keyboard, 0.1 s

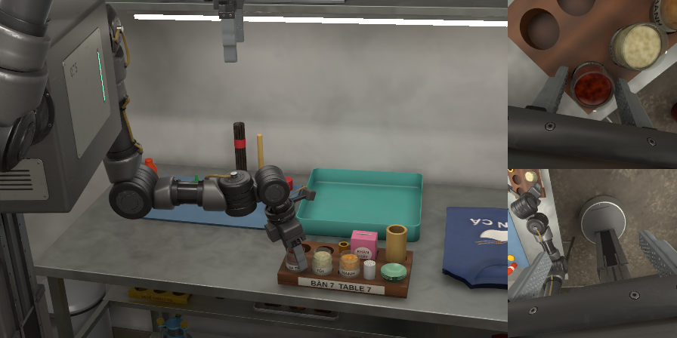R -50 347 1243, 0 100 0, -8 0 -100, 110. L 55 948 1526, 25 97 9, 35 -1 -93, 58. Base. Camera 1004, -2 42 91, 100 5 0

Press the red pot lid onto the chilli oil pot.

L> r11
